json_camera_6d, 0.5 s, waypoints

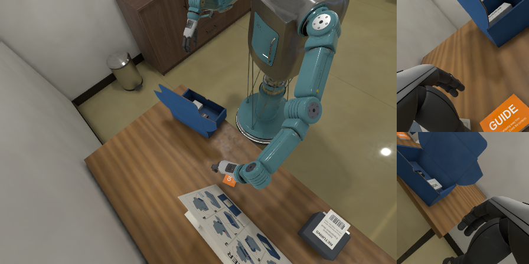R -37 -473 1155, 7 57 82, -54 71 -46, 50, tips 15 14 125, 21 79 126, 4 80 126. L 126 174 871, 12 45 89, 88 36 -30, 88, tips 15 5 125, 22 -99 126, 4 -98 125. Base. Camera 960, -14 -46 -88
{"right": {"position": [-0.037, -0.473, 1.155], "rotation": [0.842, 0.407, -0.355, -0.536, 0.711, -0.455], "gripper": 0.050, "thumb": [0.015, 0.014, 0.125], "index": [0.021, 0.079, 0.126], "middle": [0.004, 0.080, 0.126]}, "left": {"position": [0.126, 0.174, 0.871], "rotation": [0.454, -0.819, 0.351, 0.883, 0.360, -0.303], "gripper": 0.088, "thumb": [0.015, 0.005, 0.125], "index": [0.022, -0.099, 0.126], "middle": [0.004, -0.098, 0.125]}, "base": [0.000, 0.000, 0.000]}

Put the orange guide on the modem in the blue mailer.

{"right": {"position": [-0.060, -0.532, 1.187], "rotation": [0.841, 0.409, -0.354, -0.536, 0.713, -0.452], "gripper": 0.050, "thumb": [0.016, 0.014, 0.125], "index": [0.021, 0.080, 0.126], "middle": [0.004, 0.080, 0.126]}, "left": {"position": [0.114, 0.178, 0.889], "rotation": [0.467, -0.813, 0.348, 0.876, 0.371, -0.308], "gripper": 0.088, "thumb": [0.015, 0.004, 0.125], "index": [0.021, -0.099, 0.126], "middle": [0.004, -0.098, 0.125]}, "base": [0.000, 0.000, 0.000]}
